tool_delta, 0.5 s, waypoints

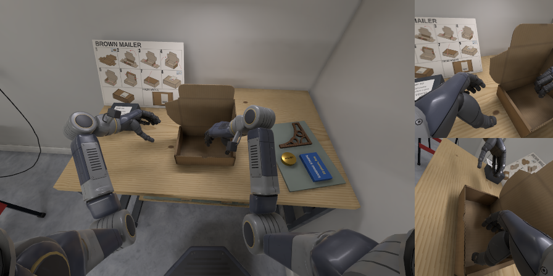R 42 562 392, 1 100 -1, -85 1 53, 65, tips 15 7 124, 21 87 126, 4 87 125, -12 87 122, -27 90 109. L -203 511 437, 63 78 0, -8 7 -99, 72, tips 15 -4 125, 21 -90 125, 4 -90 125, -12 -91 122, -27 -89 109. Base. Head 0 52. Camera 1473, 0 79 61, 100 0 0

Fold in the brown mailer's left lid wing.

R499499556500499500501t500500500i500500500m500500500r500500500l500500500 L503461511507507491501t500500500i500500500m500501500r500500500l499496499 B500500500
